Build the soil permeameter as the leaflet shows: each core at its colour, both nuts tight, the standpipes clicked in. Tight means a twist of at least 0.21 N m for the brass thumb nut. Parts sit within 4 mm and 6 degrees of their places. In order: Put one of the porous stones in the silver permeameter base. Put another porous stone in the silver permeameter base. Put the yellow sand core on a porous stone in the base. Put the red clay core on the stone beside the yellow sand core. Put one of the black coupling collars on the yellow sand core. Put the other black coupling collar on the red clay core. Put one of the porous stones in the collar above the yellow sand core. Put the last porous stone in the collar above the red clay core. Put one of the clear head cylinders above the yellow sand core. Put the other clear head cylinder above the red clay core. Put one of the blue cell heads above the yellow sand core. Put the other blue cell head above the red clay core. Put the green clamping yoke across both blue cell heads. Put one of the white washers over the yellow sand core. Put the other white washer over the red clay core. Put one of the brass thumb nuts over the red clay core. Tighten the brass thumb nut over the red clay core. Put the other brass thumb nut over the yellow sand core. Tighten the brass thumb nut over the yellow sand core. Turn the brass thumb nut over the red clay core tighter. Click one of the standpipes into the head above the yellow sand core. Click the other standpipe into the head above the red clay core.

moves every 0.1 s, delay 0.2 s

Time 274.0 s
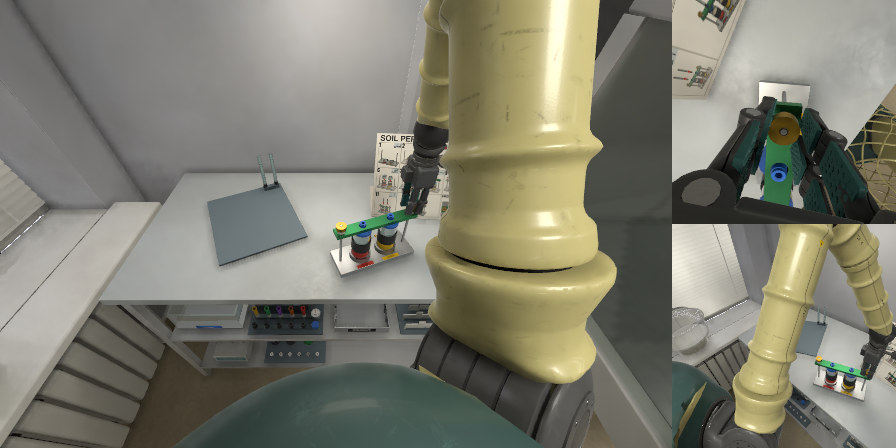C545 R557631397499600500516500401028e533470341 E461545

hold
R501500500500522499500
R501500500500541499500
R500500500500530498500
hold
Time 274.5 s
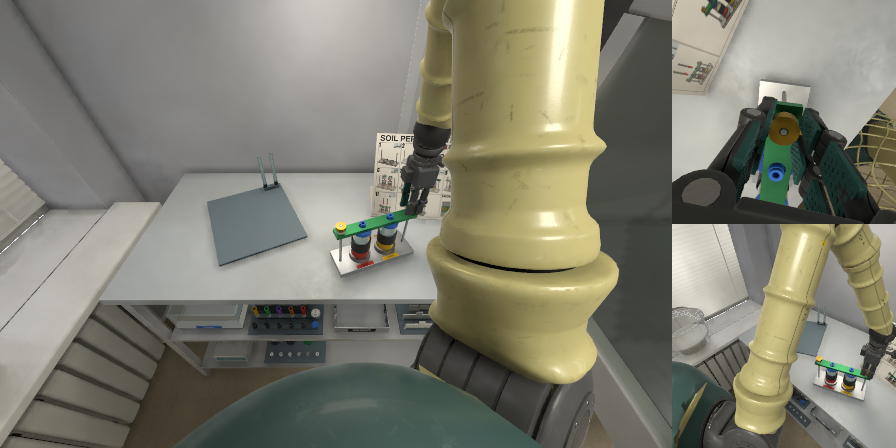C545 R557631397499600500521500402027e530471341 E461545

hold
R501500500500505500500
R501499500500508500500
R501499500501506500500
hold
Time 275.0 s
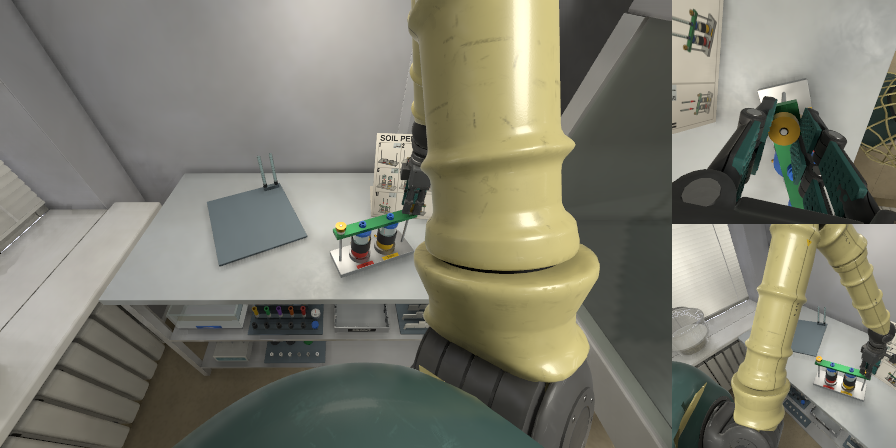C545 R557631397500600500484500401027e522472342 E461545

hold
R501499500500505500500
R501499500500508500500
R501499500500507499500
hold
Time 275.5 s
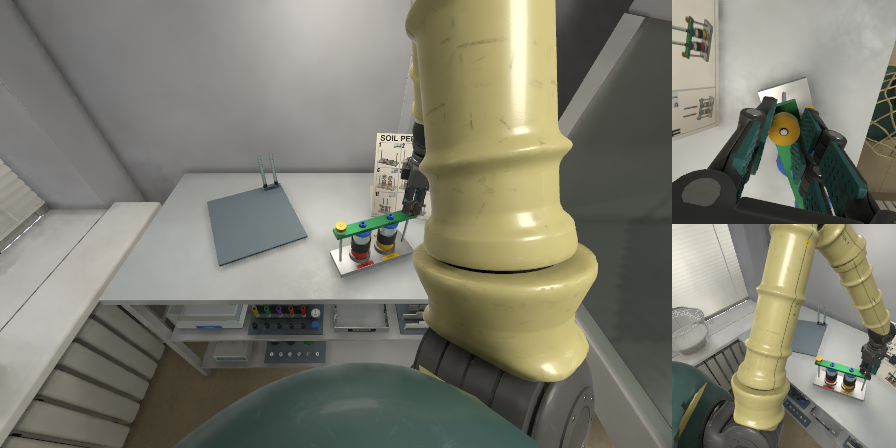C545 R557631397500600500478500402027e521473342 E461545

hold
R501500500500501500514
hold
hold
hold
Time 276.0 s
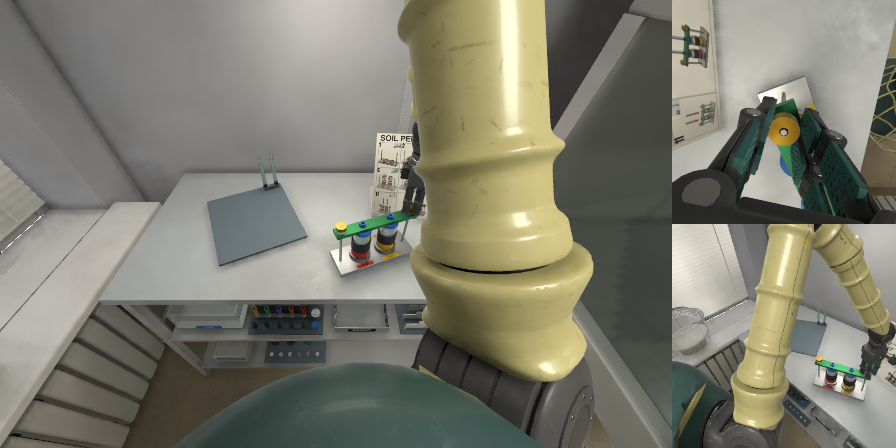C545 R557631397500600500473500404028e520473343 E461545

hold
R499499499
hold
hold
R499500500500480500500
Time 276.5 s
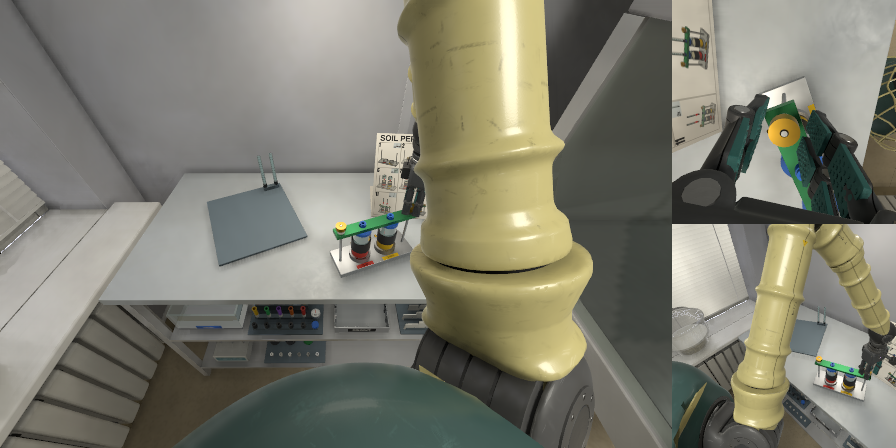C545 R557631397501600500472500404042e519473343 E461545

R499500500500461500500
R501499500501454500500
R501499500501454500500
R499500500500453500500
R498500500500454500500
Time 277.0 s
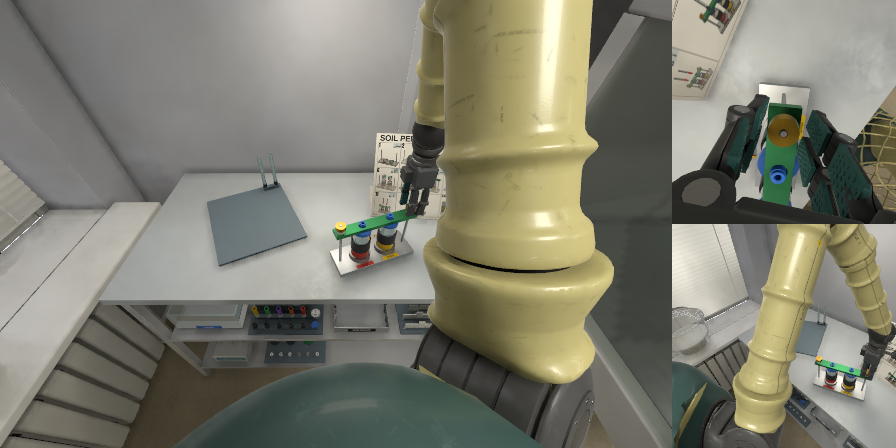C545 R557631398501600501526500404042e529471341 E461545

R499499500500455500500
R500499499500454500500
R499500499500454500500
R499500499500455500500e538502496
R499500500500455500500
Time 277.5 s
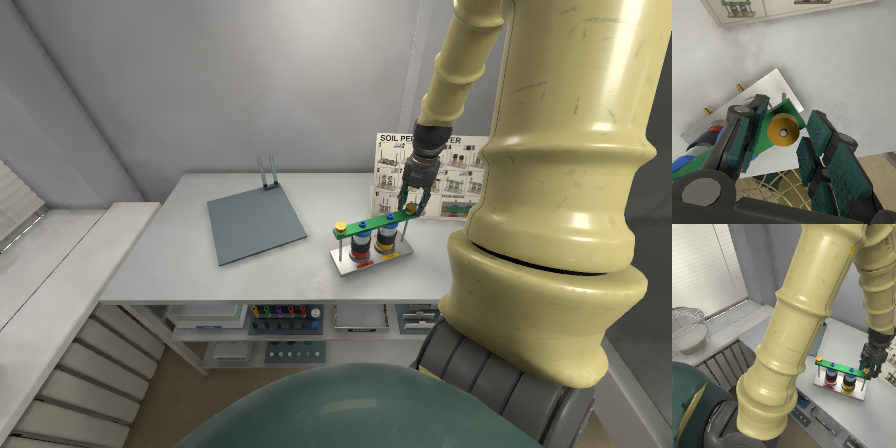C545 R557631398500600501587500451042e549469339 E461545

R500500500500458501500
R500499499500474500500
R499499499500491500500
hold
hold
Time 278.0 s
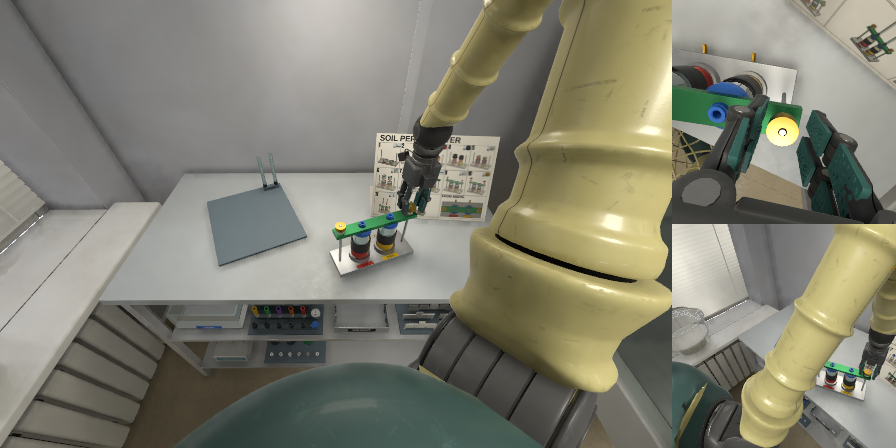C545 R557631398500600500597500525042e566470336 E461545

R501492500
R500484500
R499474499
R498469500e494485477
R494472504500497500500e485487483
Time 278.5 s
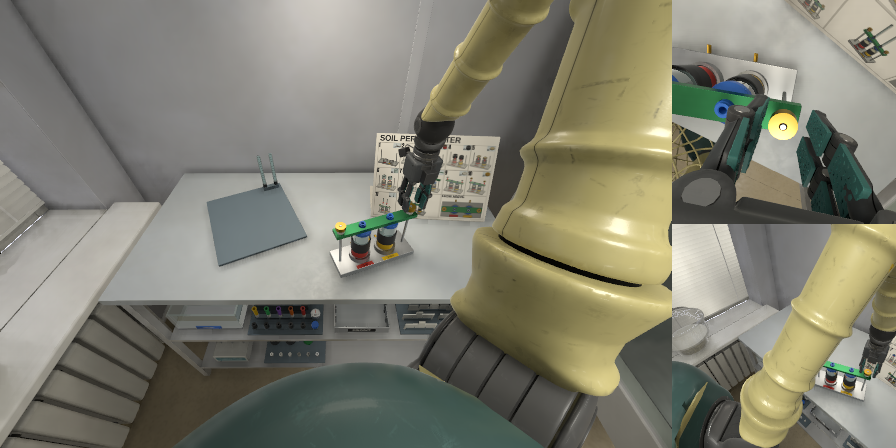C545 R557626398499600500597501525042e567468334 E461545

R488479509500494500500e480492491
R482487511500489500500e482496499
R479492511500484500500e492500503
R478494509500482500500
R478496506500481500503
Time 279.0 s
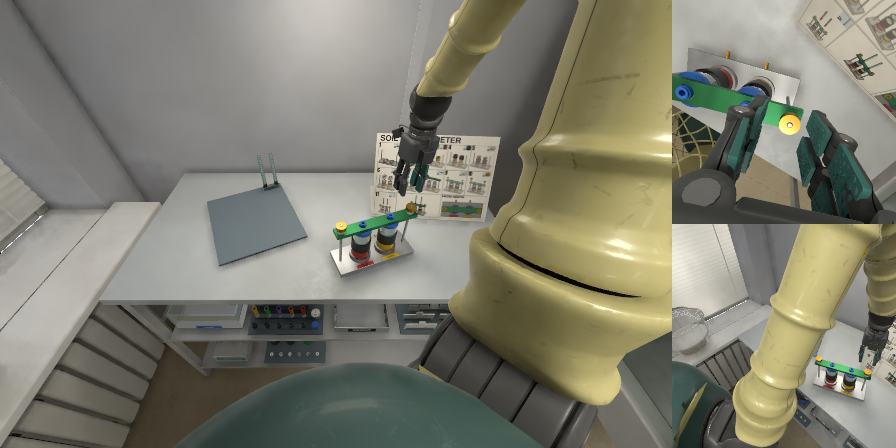C545 R551614401500600500593500537042e560463326 E461545

R477497504500481500500
R476497502500482500500
R476498499501482501500
R476498496501481501500
R478499494500481501500
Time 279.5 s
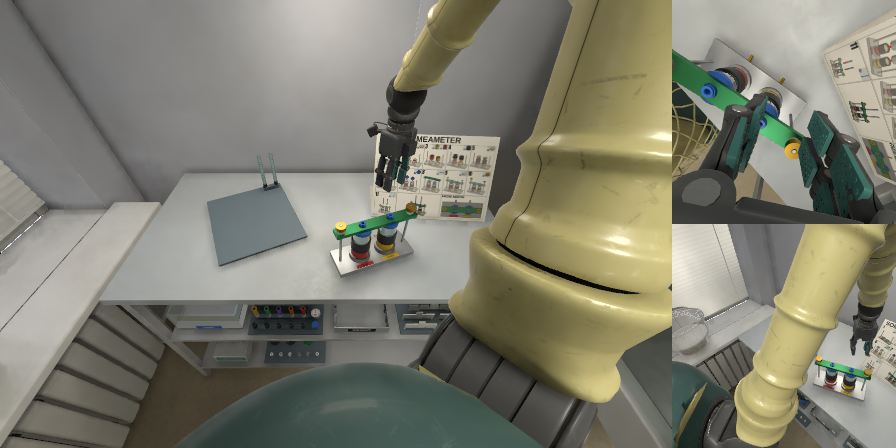C545 R539613404500600500574500567045e560464328 E461545

R478499492500482500500
R478500489500482500500
R479500487500482500500
R480500485500481501500
R482500485500481501500
